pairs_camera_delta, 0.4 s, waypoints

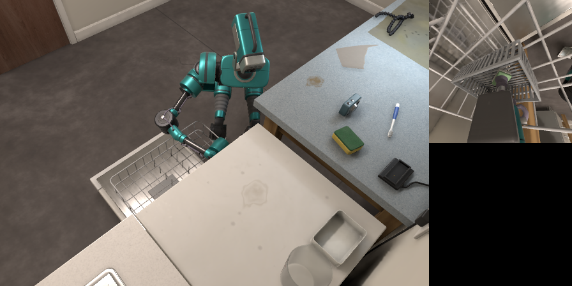R 49 149 1538, 14 71 69, -28 -64 72, 0. Camera 1870, 3 -58 -82

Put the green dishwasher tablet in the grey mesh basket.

position x=+0 y=+1 z=+2 rotation rx=+0.1 ry=+0.0 rz=+0.0 grip=+40
